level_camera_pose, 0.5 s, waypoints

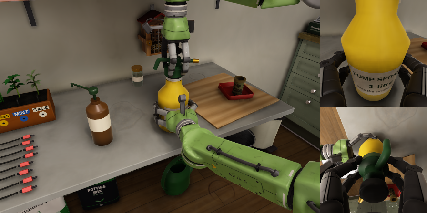R 41 262 601, 0 100 0, -23 0 97, 44, tips 19 -29 145, 18 30 146, -18 32 146, -18 -32 146. L 40 406 599, -19 20 96, 98 0 20, 91, tips 18 55 147, 18 -52 147, -18 -52 147, -18 54 147. Base. Camera 479, 0 56 83, 100 0 0
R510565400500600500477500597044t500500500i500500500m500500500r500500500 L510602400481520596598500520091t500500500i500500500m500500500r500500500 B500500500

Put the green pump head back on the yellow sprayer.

R510568400500600500477500597029t499531488i502456479m502453477r502546477 L510602400481520596598500520076t500467497i501554486m501555486r501439485
